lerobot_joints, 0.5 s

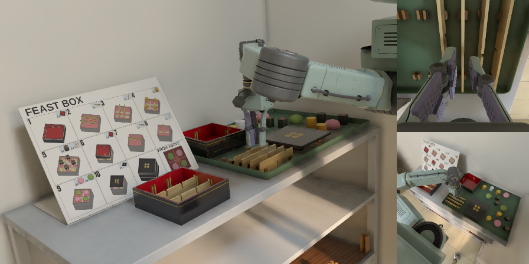R joints -85 105 78 131 -109 -89 42, 557 99 74, -1 0 -100, -100 0 1, 17. Torso joints 618. Base. Camera -222 1027 458, 71 -64 -28, -69 -72 -10
{"j1.pos": -85.0, "j2.pos": 104.9, "j3.pos": 78.3, "j4.pos": 131.2, "j5.pos": -109.0, "j6.pos": -89.2, "j7.pos": 42.2, "grip.pos": 14, "t1.pos": 618.1, "forward.pos": 0.0, "left.pos": 0.0, "turn_left.pos": 0.0}

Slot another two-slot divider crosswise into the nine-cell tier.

{"j1.pos": -84.9, "j2.pos": 103.6, "j3.pos": 80.2, "j4.pos": 131.8, "j5.pos": -106.9, "j6.pos": -88.2, "j7.pos": 42.0, "grip.pos": 14, "t1.pos": 618.1, "forward.pos": 0.0, "left.pos": 0.0, "turn_left.pos": 0.0}
